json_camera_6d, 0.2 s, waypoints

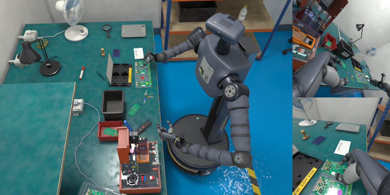R -20 -281 2060, -59 52 62, -8 -80 60, 18, tips 16 24 124, 15 70 125, 6 45 63, -10 43 56, -22 42 51. L 106 160 1584, -12 -71 70, 98 -20 -4, 27, tips 15 -18 125, 15 -76 126, 6 -43 74, -10 -40 66, -21 -39 59. Base. Camera 1542, 0 -59 -81
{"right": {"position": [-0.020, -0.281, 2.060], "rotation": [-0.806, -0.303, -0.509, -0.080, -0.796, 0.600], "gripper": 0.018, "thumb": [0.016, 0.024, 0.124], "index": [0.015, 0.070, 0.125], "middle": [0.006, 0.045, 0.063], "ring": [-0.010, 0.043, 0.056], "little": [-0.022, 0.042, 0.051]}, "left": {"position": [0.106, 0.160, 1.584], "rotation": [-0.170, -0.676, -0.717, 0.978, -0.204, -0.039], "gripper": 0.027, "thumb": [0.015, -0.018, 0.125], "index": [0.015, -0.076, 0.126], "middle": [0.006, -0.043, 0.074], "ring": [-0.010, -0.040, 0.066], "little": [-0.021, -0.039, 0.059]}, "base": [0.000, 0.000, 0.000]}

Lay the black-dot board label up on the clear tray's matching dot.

{"right": {"position": [-0.020, -0.283, 2.065], "rotation": [-0.811, -0.296, -0.505, -0.068, -0.809, 0.583], "gripper": 0.003, "thumb": [0.016, 0.037, 0.121], "index": [0.017, 0.057, 0.122], "middle": [0.006, 0.045, 0.063], "ring": [-0.010, 0.044, 0.055], "little": [-0.021, 0.041, 0.051]}, "left": {"position": [0.119, 0.184, 1.568], "rotation": [-0.075, -0.780, -0.621, 0.991, -0.129, 0.042], "gripper": 0.027, "thumb": [0.015, -0.018, 0.125], "index": [0.015, -0.076, 0.126], "middle": [0.006, -0.043, 0.074], "ring": [-0.010, -0.040, 0.066], "little": [-0.021, -0.039, 0.059]}, "base": [0.000, 0.000, 0.000]}
